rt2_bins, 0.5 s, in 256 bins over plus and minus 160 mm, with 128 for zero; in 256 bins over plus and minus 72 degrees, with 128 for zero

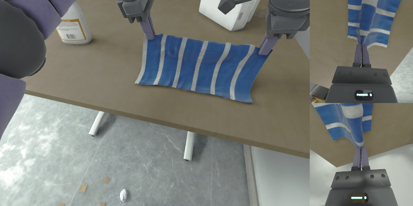R 477 -239 861, 21 -22 -95, 94 -23 26, 2. L 540 18 861, 19 -27 -94, -94 22 -26, 2. Camera 178 0 1039, 62 1 -79, 2 -100 0

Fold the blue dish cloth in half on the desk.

0 169 144 168 123 97 129 244 170 144 168 124 96 129 244
